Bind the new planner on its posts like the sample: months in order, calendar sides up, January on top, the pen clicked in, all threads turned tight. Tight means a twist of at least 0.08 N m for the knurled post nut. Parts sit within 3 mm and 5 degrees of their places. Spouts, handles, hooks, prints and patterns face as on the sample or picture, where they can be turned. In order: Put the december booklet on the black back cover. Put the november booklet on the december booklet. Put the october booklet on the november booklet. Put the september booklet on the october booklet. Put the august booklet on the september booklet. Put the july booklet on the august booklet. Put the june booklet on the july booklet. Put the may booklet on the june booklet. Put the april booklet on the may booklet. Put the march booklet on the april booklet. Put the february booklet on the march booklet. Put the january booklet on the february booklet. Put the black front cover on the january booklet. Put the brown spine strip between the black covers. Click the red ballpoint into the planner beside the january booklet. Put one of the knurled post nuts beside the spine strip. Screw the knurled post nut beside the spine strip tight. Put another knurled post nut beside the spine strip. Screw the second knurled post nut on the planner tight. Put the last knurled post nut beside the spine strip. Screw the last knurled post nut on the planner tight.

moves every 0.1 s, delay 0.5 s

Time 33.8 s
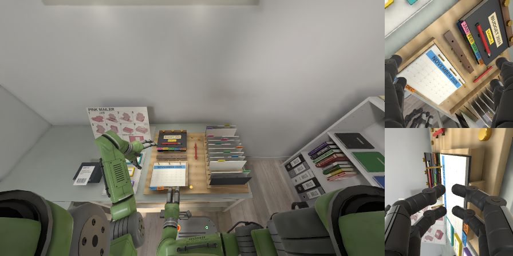C550 R479683299498542591501591458007t518488646i518512646m482512646r482489646e558641246 L434658336521593530553463576126t518574647i518426647m482426647r482574647e447630251

R538470530482501499500
R540474523482500499500
R541479516481500499500
R543486509481500499500
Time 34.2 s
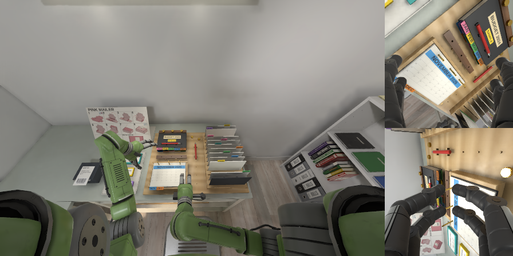C550 R494670312498562578501578438009t518488646i518513646m482512646r482488646e568636238 L434658336521593530553463576126t518574647i518426647m482426647r482574647e446630251

R544491503480501499500
R545496496480501499500
R545499491480500499500
R546502488480500499500
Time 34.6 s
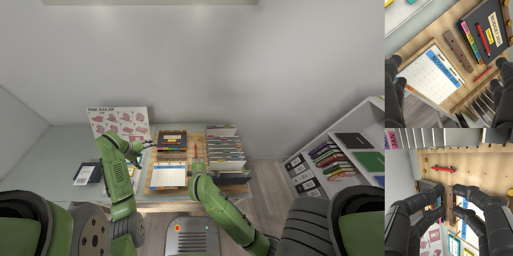C550 R508660322499579561501561421009t518487646i518513646m482512646r482488646e562634232 L434658336521593530553463576126t518574647i518426647m482426647r482574647e447630251

R545503488481500498500
R540507489483500498500
R533511490485500498500e496482510 Le500501500
R524515492489501499500
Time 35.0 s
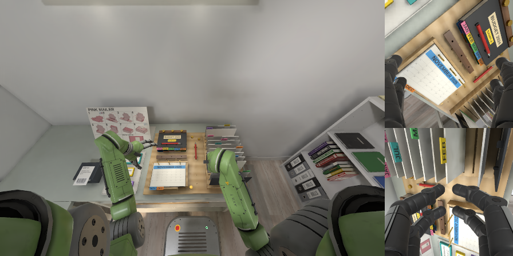C550 R528656322498594534501534406009t518487646i518513646m482512646r482488646e551627235 L434658336521593530553463576126t518574647i518426647m482426647r482574647e447630251

R515515495494501499500
R507510497498500499500
R503503498
hold
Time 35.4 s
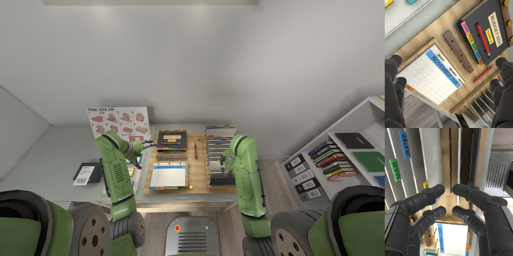C550 R546658317499600508502508400009t518487646i518513646m482512646r482488646e548620240 L434658336521593530553463576126t518574647i518426647m482426647r482574647e447631251

hold
hold
hold
hold
